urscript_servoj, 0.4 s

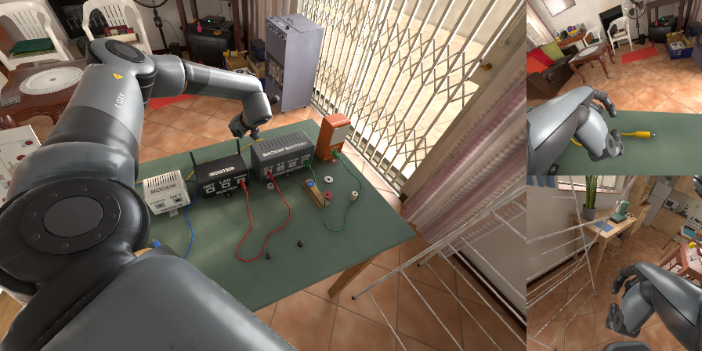R joints 92 85 -79 123 -92 115 -8, 415 -268 284, 28 -2 -96, -40 -91 -9, 7, tips 17 30 107, 25 63 109, 6 44 75, -13 40 67. L joints 75 71 -100 71 -117 62 -52, 624 470 57, 28 -3 -96, 0 -100 3, 11, tips 17 -27 108, 26 -66 109, 6 -44 75, -13 -40 67. Torso joints 664. Base. Head 35 50. Camera 113 44 615, 53 37 -77, 57 -82 0
servoj([1.6030, 1.4909, -1.3848, 2.1523, -1.6087, 2.0018, -0.1392]) # right
rq_move(236) # right
set_thumb([0.017, 0.030, 0.107]) # right
set_index([0.025, 0.063, 0.109]) # right
set_middle([0.006, 0.044, 0.075]) # right
set_ring([-0.013, 0.040, 0.067]) # right
servoj([1.3039, 1.2372, -1.7375, 1.2463, -2.0403, 1.0823, -0.9137]) # left
rq_move(225) # left
set_thumb([0.017, -0.027, 0.108]) # left
set_index([0.026, -0.066, 0.109]) # left
set_middle([0.006, -0.044, 0.075]) # left
set_ring([-0.013, -0.040, 0.067]) # left
set_torso([0.664])
set_base([0.000, 0.000, 0.0000])
set_head([0.6108, 0.8737])

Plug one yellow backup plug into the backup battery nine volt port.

servoj([1.6039, 1.4921, -1.3839, 2.1558, -1.6071, 2.0027, -0.1366]) # right
rq_move(235) # right
set_thumb([0.017, 0.029, 0.107]) # right
set_ring([-0.013, 0.040, 0.066]) # right
servoj([1.2350, 1.0406, -1.7157, 0.9964, -2.0098, 1.0917, -0.8716]) # left
set_thumb([0.017, -0.026, 0.108]) # left
set_index([0.026, -0.066, 0.110]) # left
set_ring([-0.013, -0.040, 0.066]) # left
set_base([0.000, 0.000, 0.0002])
